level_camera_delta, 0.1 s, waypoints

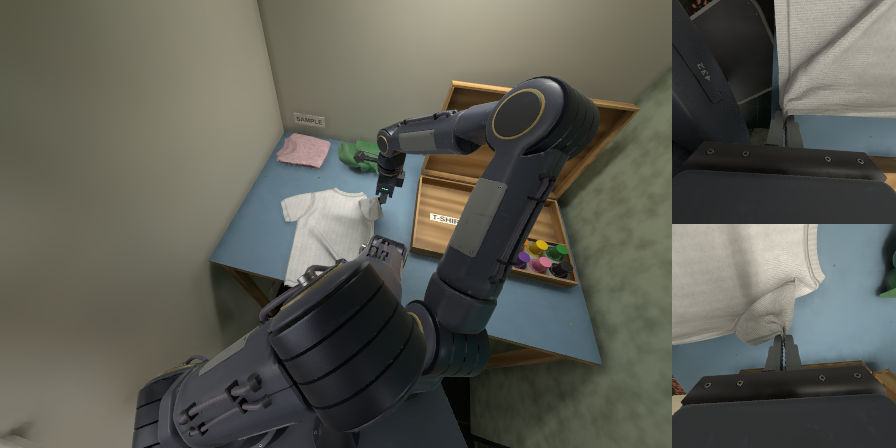R 148 619 496, 3 100 -1, 27 0 96, 4. L 100 670 214, 2 100 -1, 26 0 96, 3. Base. Head -15 57. Camera 705, 0 84 54, 100 0 0

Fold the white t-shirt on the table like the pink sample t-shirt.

R505500499500500502497 L504502498500500502499 B500500500 E501500
